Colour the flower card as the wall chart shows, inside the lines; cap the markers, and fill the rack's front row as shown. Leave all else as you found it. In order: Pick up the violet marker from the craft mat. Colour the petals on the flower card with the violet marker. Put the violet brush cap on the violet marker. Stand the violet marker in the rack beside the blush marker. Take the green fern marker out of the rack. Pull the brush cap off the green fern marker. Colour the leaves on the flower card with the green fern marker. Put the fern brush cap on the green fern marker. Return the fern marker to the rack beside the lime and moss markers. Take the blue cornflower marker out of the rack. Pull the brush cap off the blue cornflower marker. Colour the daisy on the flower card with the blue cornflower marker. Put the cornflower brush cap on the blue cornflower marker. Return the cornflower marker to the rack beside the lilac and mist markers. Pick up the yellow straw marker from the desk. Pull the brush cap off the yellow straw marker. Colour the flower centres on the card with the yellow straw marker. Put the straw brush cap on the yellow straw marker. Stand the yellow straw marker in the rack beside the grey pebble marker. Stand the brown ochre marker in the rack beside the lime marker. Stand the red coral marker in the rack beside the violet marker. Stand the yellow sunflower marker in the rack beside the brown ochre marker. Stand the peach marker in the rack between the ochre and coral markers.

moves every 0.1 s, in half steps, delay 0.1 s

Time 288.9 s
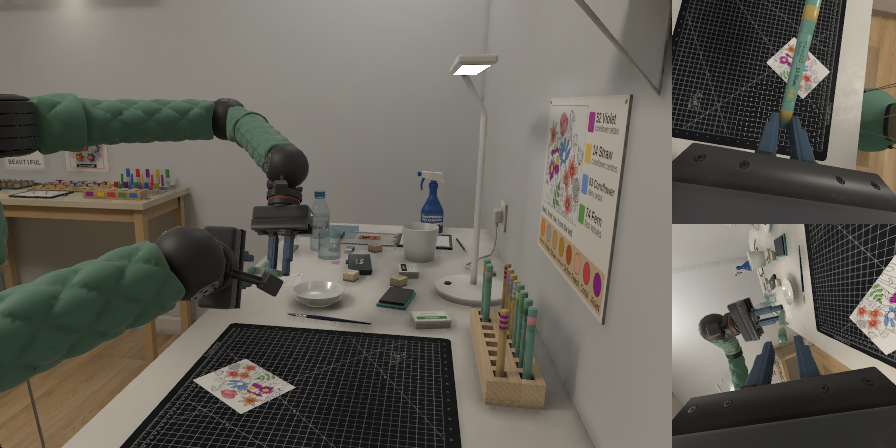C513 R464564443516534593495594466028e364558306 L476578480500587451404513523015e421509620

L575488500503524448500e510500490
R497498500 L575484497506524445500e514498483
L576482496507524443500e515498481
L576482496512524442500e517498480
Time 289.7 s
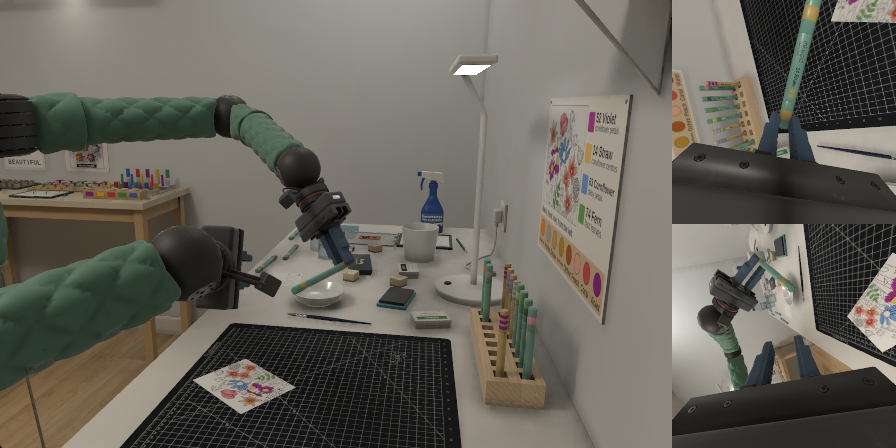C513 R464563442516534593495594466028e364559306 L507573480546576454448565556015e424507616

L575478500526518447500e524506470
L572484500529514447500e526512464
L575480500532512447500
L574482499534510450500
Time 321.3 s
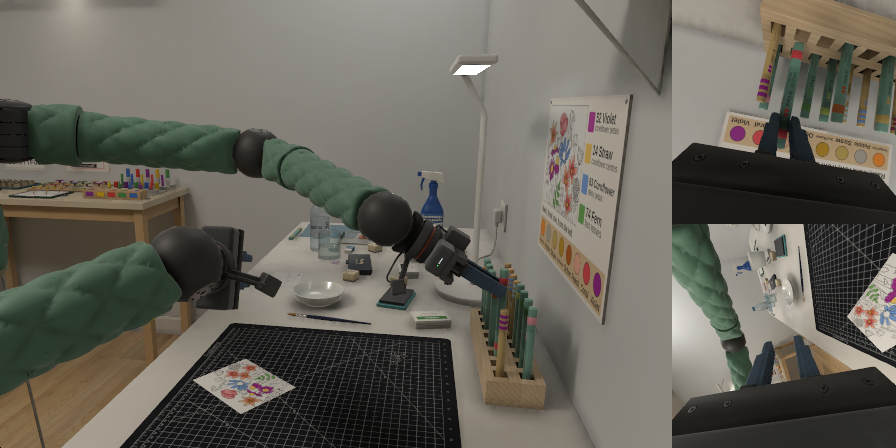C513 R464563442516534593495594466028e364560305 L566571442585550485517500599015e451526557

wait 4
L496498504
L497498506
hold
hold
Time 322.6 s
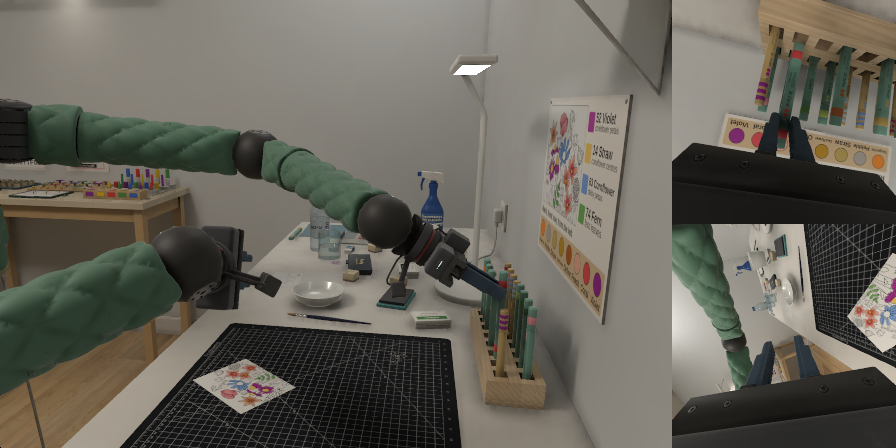C513 R464563442516534593495594467028e364560305 L566574443585550485517500599015e451527557

L497520503
L497526503
L499530501
L499530501e500520480
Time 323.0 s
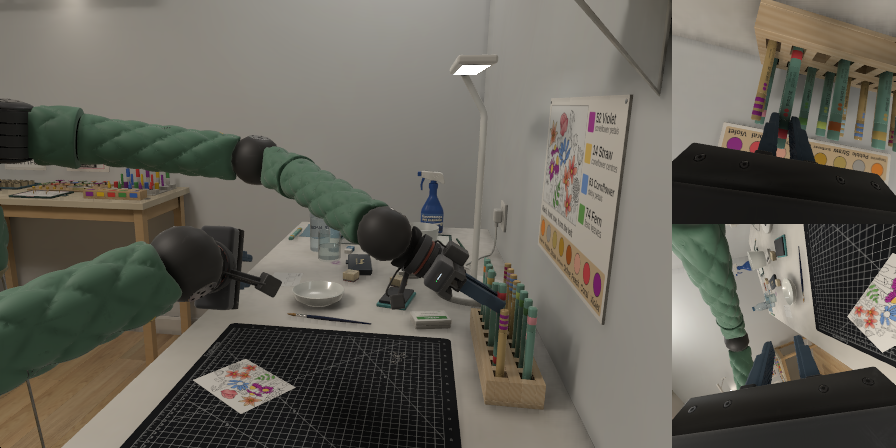C513 R464563442516534593495594466028e364560305 L566580443585550485517500599015e450531556

L497520503
L497512503
hold
hold
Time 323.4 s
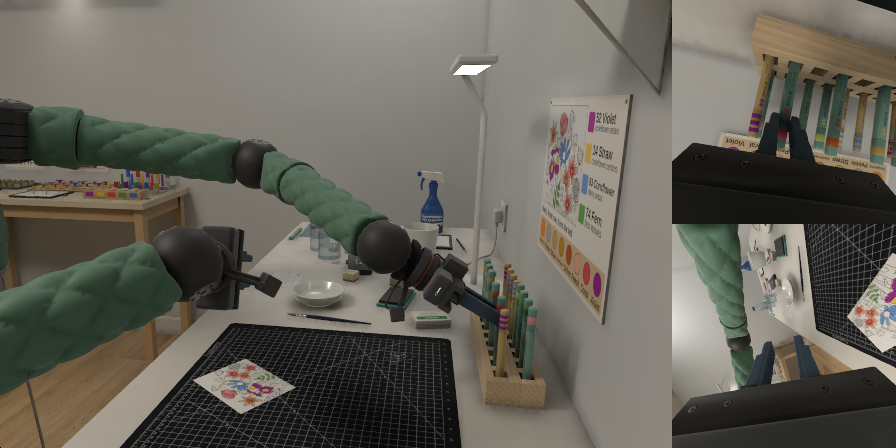C513 R464563442516534593495594467028e364560305 L566583443585550485517500599015e450532556

hold
L497498503500500500510
L497498503500500500509
hold
L500496503
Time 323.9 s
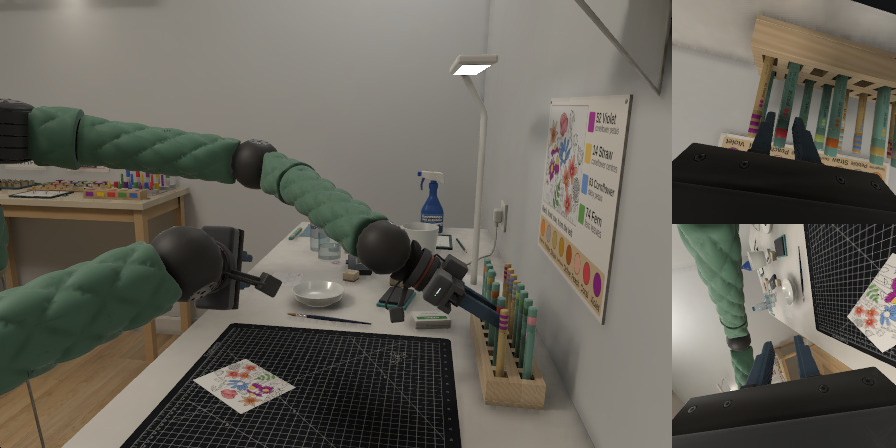C513 R464563442516534593495594467028e364560305 L566583443585550485517500599025e450532556

hold
hold
hold
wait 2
L492494503
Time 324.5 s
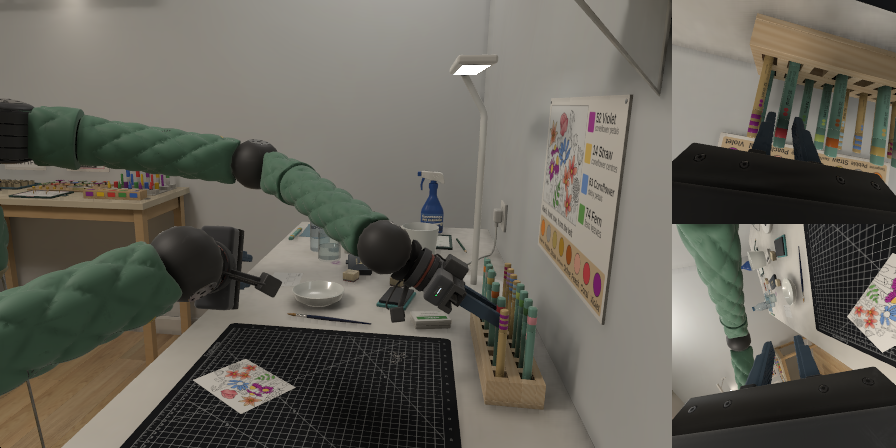C513 R464563442516534593495594467028e364560305 L566583443585550485517500599024e450532556

L486490503
L477480506
L466470509
L451462519e496486527
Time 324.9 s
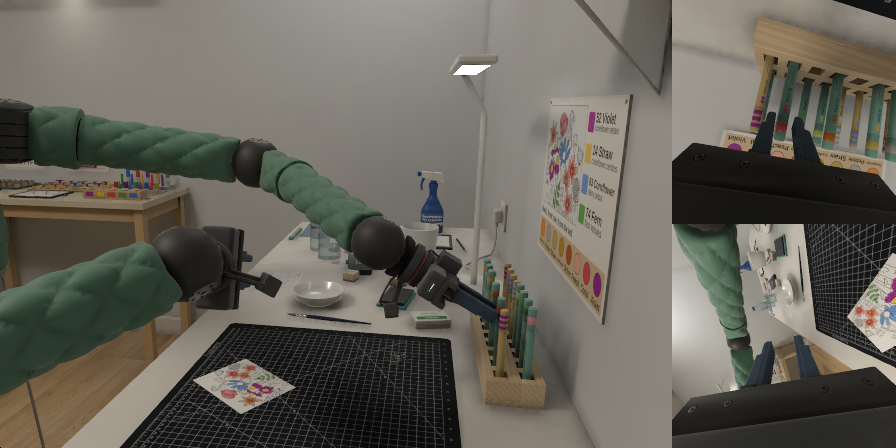C513 R464563442516534593495594467028e364560305 L563581443585550485517500599024e450532558

L438462532501502501503e494482541
L430472549506506503500e487484560
L426486565509506506500e479490574
L424496579507508507500e473490583
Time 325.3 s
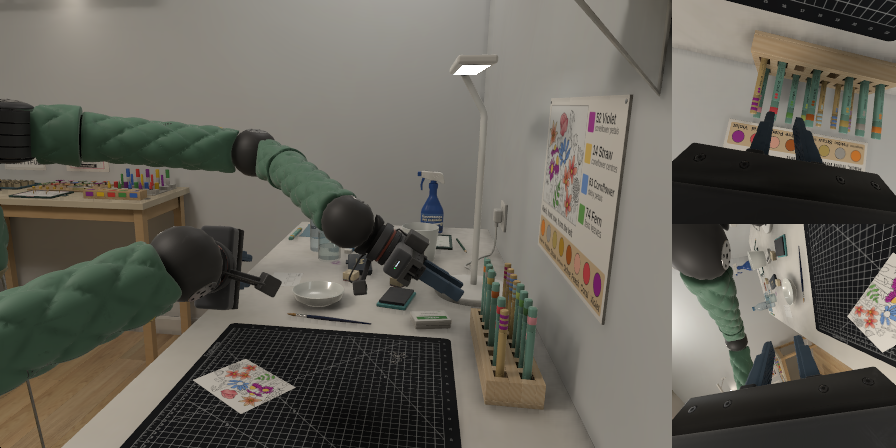C513 R464563442516534593495594467028e364560305 L550575451585551485520497598027e447527570

L422504589509510508500e465486594
L425508595510510507500e461486593
L427508599511510508500
L428510603510512510500
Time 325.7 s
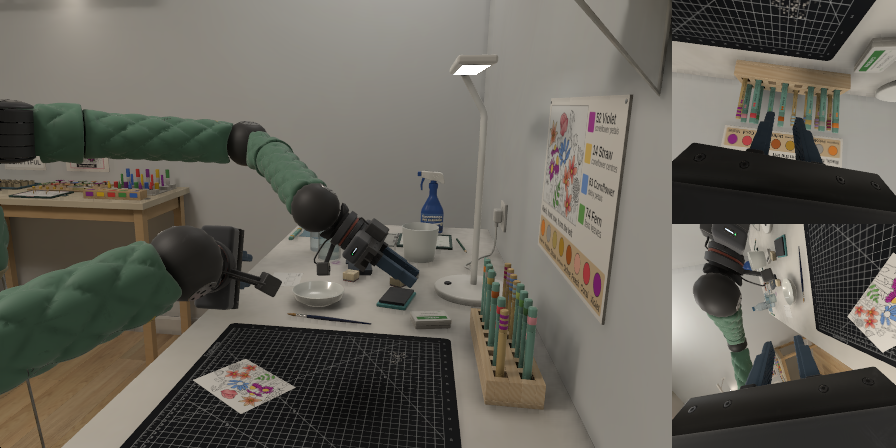C513 R464563442516534593495594466028e364560305 L533576470581556483526492596027e439523591

L432510599510512510500e445486591
L433510604511512508500e442484586
L434508603511514508500e435486587
L435510602510514510500e432488582
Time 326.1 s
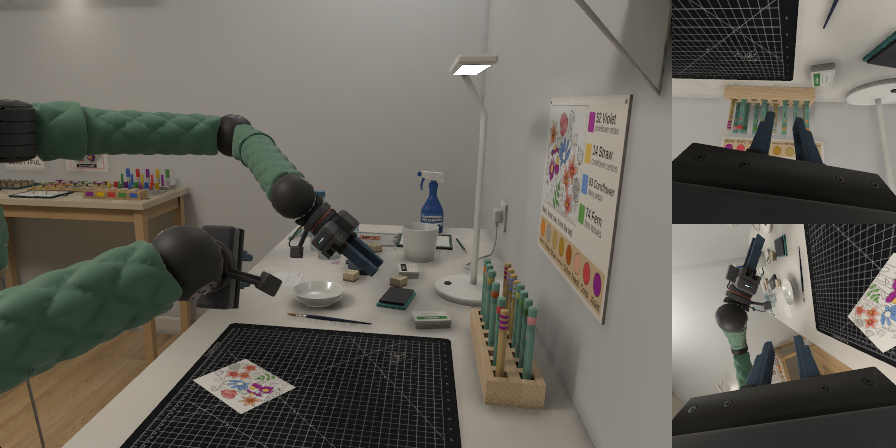C513 R464563443516534593495594466028e364560306 L517578495575563480537486592027e422519618

L438510604510514510500e428482580
L438510607511514508500e424486576
Re506506506 L440510603511514508500e419492572
L442506603509514508500e416486569
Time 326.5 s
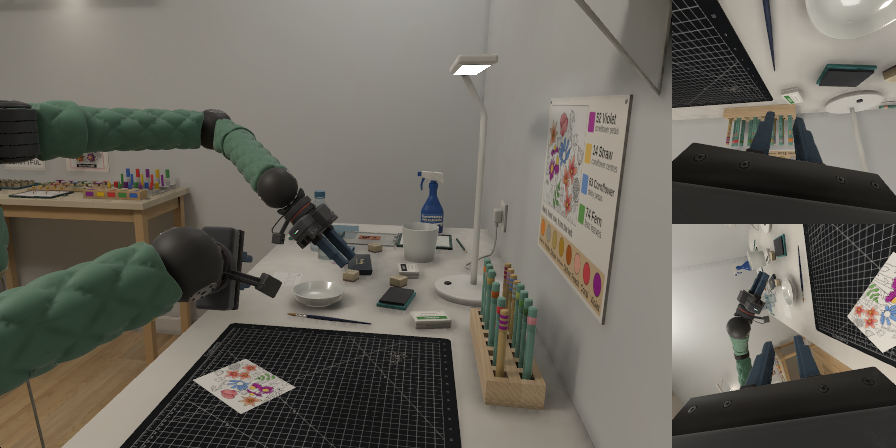C513 R464563443516534593495594466028e365559306 L504581517568570477547481586027e404515637

L442510606509514508500
L444506607511516508500
L445508606511516508500
L447508607509516508500
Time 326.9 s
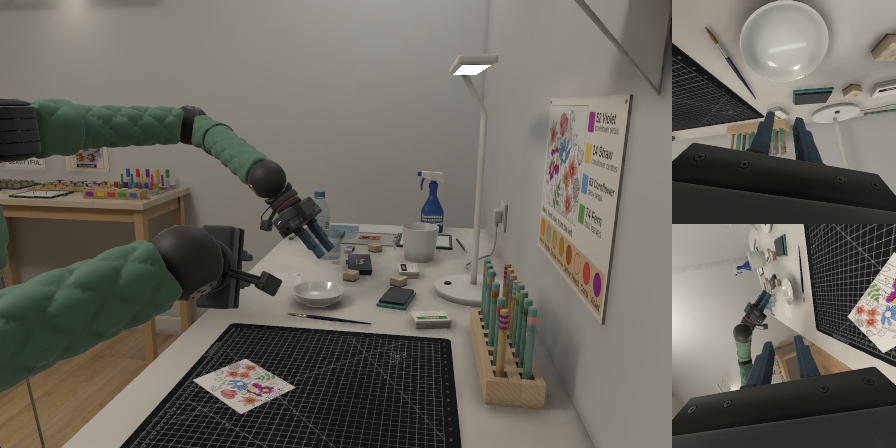C513 R464563443516534593495594466028e364560306 L492583541561575475558478579027e382514651

L450510607509516508500
L452510610509516508500
L454508608509518508500
L454508611509518508500
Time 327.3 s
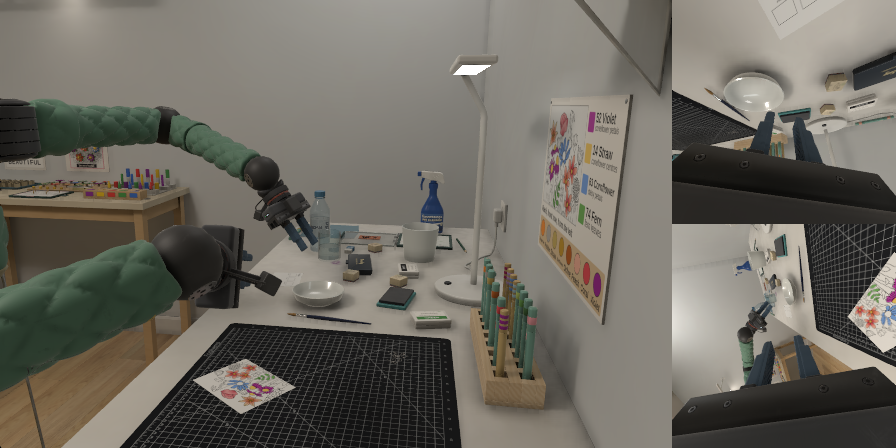C513 R464563443516534593494594466028e364560306 L483586562554579473567478571027e365515659

L457508608509518508500
L459508608509518508500
L460508614509518508500e429508513
L461508612507520507500e436514508
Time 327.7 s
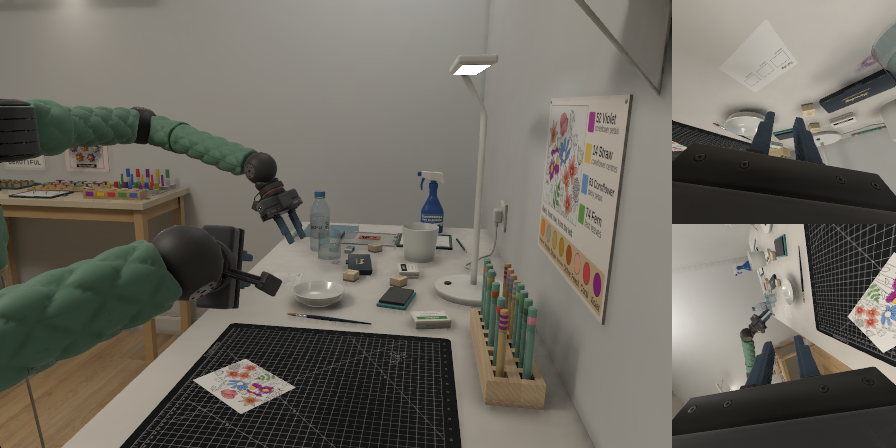C513 R464563443516534593494594466028e364560306 L474588586546584471577478560027e344516665

L464508615507520507500
L468508614509520508500
L469510615509520508500
L472508612507520507500
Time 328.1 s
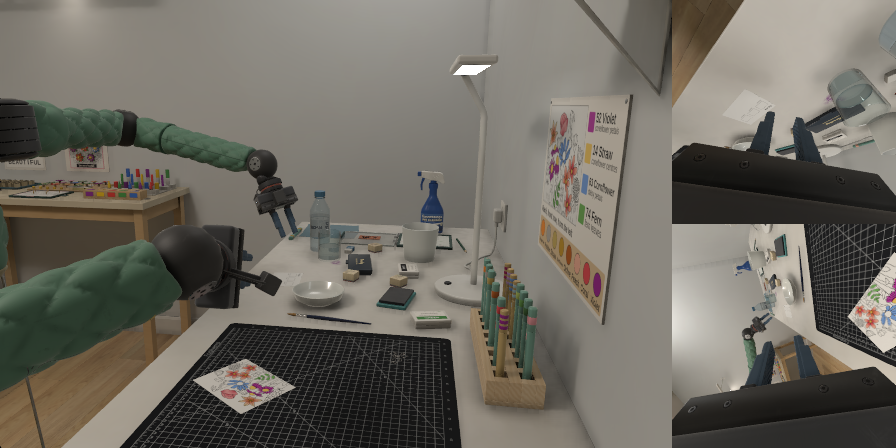C513 R464563443516534593494594466028e364560306 L467591611536588469587480546027e329518667

L475508615506520508500e486506500
L478508615506520508500
L479508616506522508500
L482508616504522507500
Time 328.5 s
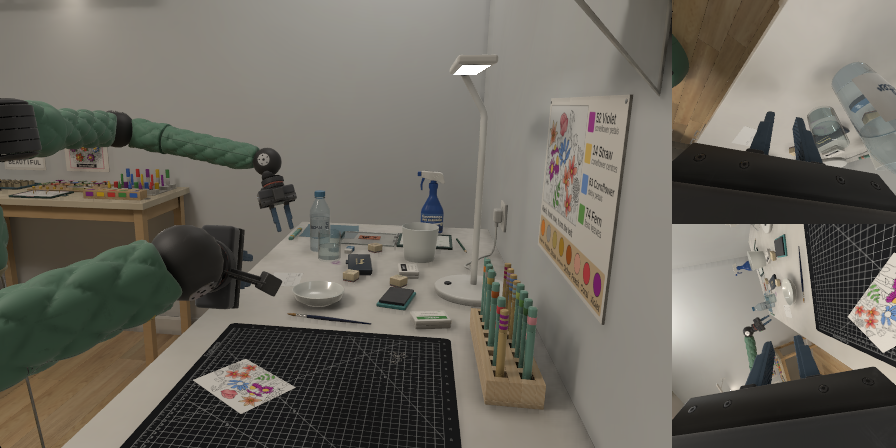C513 R464563443516534593494594466028e364560306 L461594640525591468594485529027e323518667

L486508615504522507500
L489508615504522507500e534504497
L492506615504520507500
L496506616504520507500
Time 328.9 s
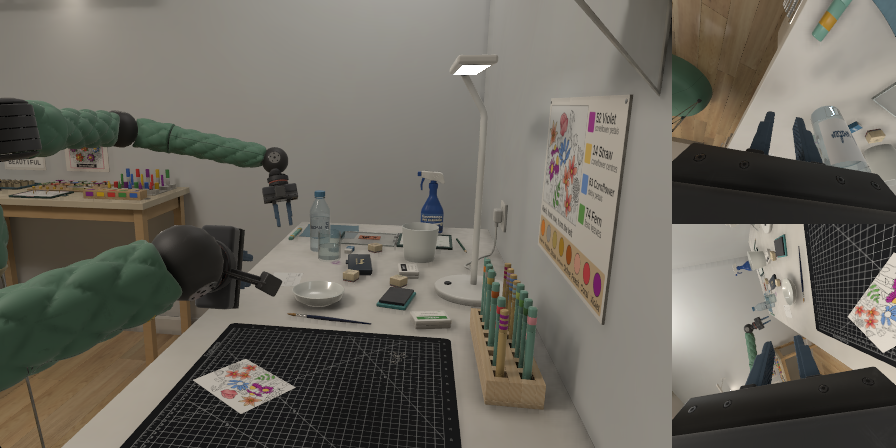C513 R464563443516534593494594466028e364560306 L459596662516593466598489515027e326518667

L499508616503522508500
L505508613503522508500
L510508613503522508500
L519510607503522508500
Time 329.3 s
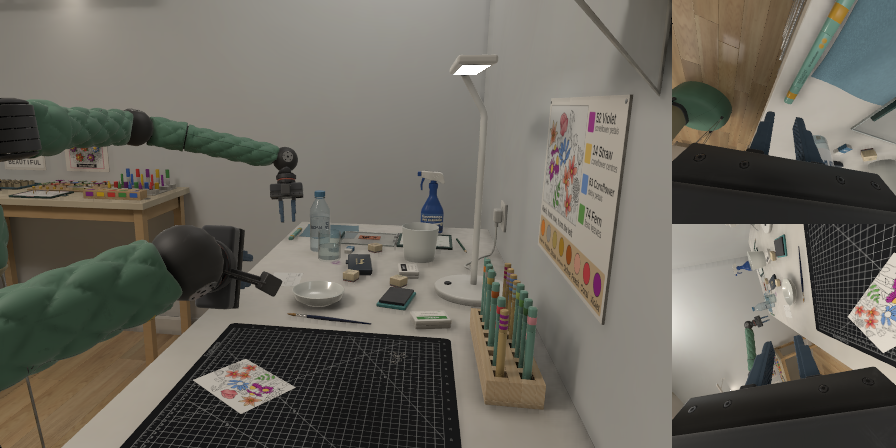C513 R464563443516534593494594466028e364560306 L460598687505594465600495499027e338517666

L526512600502520507500
L525516577501516504500
L521520551503512503500
L513518527
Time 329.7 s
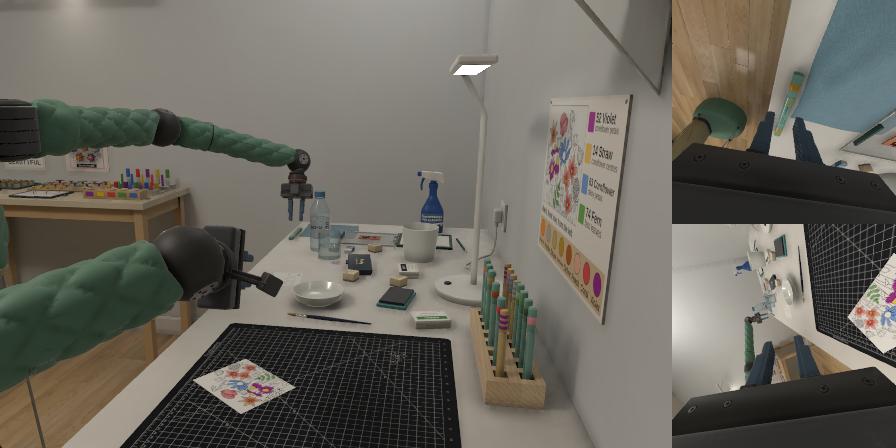C513 R465564443516534593494594466028e364560306 L465602707496594465599499485027e361516660

L506514508
L499506501
hold
hold
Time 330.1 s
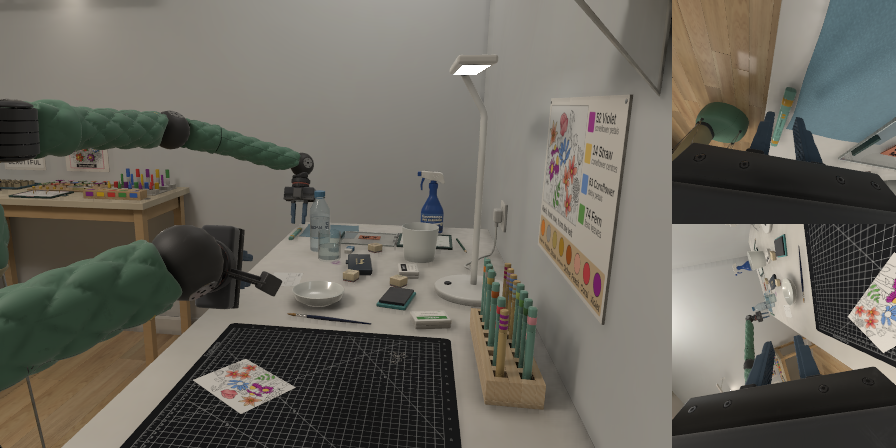C513 R464563443516534593495594466028e364560305 L466605710495594466599500484027e369518657

hold
hold
hold
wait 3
L497494494
